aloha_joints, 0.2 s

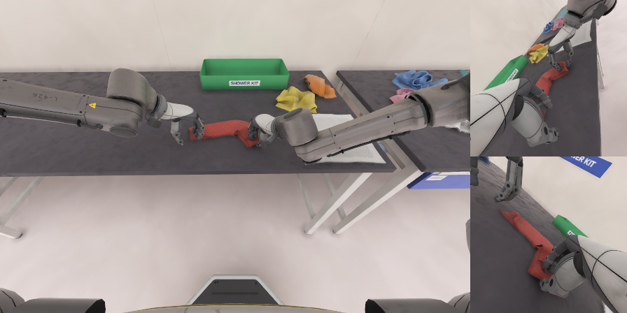R joints 88 58 -111 124 11 -46 103, 618 -76 21, 21 11 -97, 87 44 24, 19, tips 16 32 134, 25 68 136, 7 68 136, -12 69 131. L joints 92 73 -101 131 62 -34 45, 569 150 73, 0 0 -100, -67 74 0, 40, tips 14 -23 134, 25 -79 135, 6 -79 135, -11 -79 132. Torso joints 585. Base. Head 0 49. Camera 133 0 481, 66 0 -75, 0 -100 0
[1.613, 1.277, -1.768, 2.285, 1.077, -0.600, 0.784, 0.39, 0.014, -0.023, 0.134, 0.025, -0.079, 0.135, 0.006, -0.079, 0.135, -0.011, -0.079, 0.132, 1.537, 1.008, -1.937, 2.160, 0.189, -0.803, 1.801, 0.19, 0.016, 0.032, 0.134, 0.025, 0.068, 0.136, 0.007, 0.068, 0.136, -0.012, 0.069, 0.131, 0.585, 0.000, 0.000, 0.000, 0.001, 0.850]

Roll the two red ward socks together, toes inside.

[1.614, 1.277, -1.768, 2.285, 1.078, -0.600, 0.784, 0.39, 0.014, -0.022, 0.134, 0.025, -0.079, 0.135, 0.006, -0.079, 0.135, -0.011, -0.080, 0.132, 1.537, 1.003, -1.936, 2.152, 0.193, -0.799, 1.800, 0.08, 0.016, 0.038, 0.134, 0.025, 0.062, 0.136, 0.007, 0.062, 0.136, -0.012, 0.064, 0.132, 0.585, 0.000, 0.000, 0.000, 0.002, 0.849]
